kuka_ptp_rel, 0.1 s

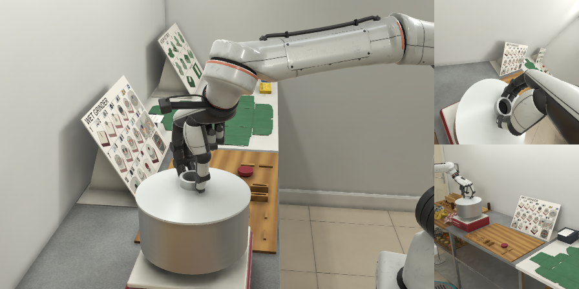R joints -29 3 94 -65 92 58, 577 137 1064, 0 -1 -100, 65 -76 0, 46, tips 21 32 176, 34 99 178, 9 100 178, -14 61 79, -31 59 72. Torso joints 398. Base. Camera 264 991 1541, 27 -87 -41, -95 -30 1

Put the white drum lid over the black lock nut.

PTP_REL {A1 -0.03, A2 0.06, A3 0.01, A4 0.01, A5 -0.05, A6 0.08}
GRIP(31.2)
SET_thumb({thumb_x -1.6, thumb_y -16.7, thumb_z 6.0})
SET_index({index_x 1.0, index_y 9.5, index_z 3.0})
SET_middle({middle_x 0.1, middle_y 8.3, middle_z 2.7})
